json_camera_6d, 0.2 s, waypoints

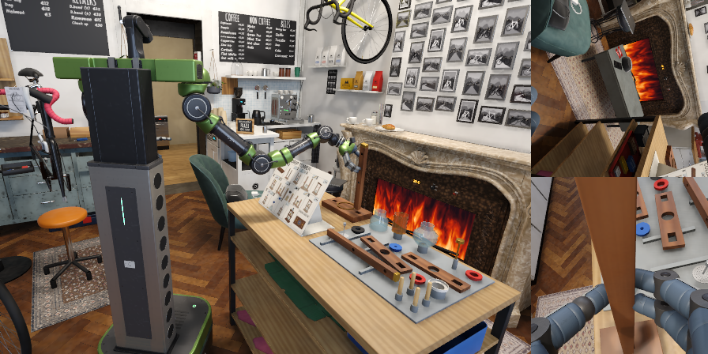R 438 -43 1407, 41 82 -40, -90 28 -34, 14, tips 0 -14 145, 12 16 146, -12 17 146. L -644 -185 1932, 78 25 57, 54 -73 -41, 126, tips 0 75 145, 12 -74 147, -12 -74 147. Base. Camera 657, 2 -95 -31
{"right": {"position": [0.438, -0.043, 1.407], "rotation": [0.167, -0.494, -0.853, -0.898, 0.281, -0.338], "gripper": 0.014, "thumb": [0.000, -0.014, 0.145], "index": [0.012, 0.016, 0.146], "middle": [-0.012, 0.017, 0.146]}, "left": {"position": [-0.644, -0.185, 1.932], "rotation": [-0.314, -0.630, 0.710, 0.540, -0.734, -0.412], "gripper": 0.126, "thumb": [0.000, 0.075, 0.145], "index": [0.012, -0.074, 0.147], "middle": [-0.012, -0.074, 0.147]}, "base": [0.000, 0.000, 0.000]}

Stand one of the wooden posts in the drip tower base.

{"right": {"position": [0.439, -0.036, 1.409], "rotation": [0.155, -0.500, -0.852, -0.897, 0.290, -0.334], "gripper": 0.000, "thumb": [0.000, 0.007, 0.134], "index": [0.012, -0.005, 0.136], "middle": [-0.012, -0.006, 0.135]}, "left": {"position": [-0.644, -0.185, 1.932], "rotation": [-0.313, -0.631, 0.709, 0.540, -0.733, -0.413], "gripper": 0.126, "thumb": [0.000, 0.075, 0.145], "index": [0.012, -0.074, 0.147], "middle": [-0.012, -0.074, 0.147]}, "base": [0.000, 0.000, 0.000]}
